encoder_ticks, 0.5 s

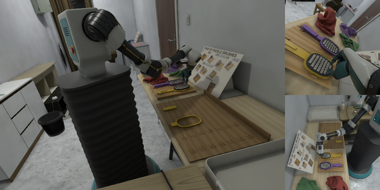R joints 38 -2 63 32 -84 -63, 578 -120 79, -1 0 -100, 42 91 0, 8, tips 15 31 124, 15 63 125, 6 43 73, -10 40 66, -21 39 60. Torso joints 413. Base. Camera -270 -858 525, 48 77 -42, 80 -58 -14
2480,2030,2767,2408,1089,1333,8,15,31,124,15,63,125,6,43,73,-10,40,66,-21,39,60,413,0,0,2048

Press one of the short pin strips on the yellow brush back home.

2361,1990,2961,2365,1034,1378,2,15,34,124,16,58,125,6,43,74,-10,40,66,-21,40,60,413,0,0,2048
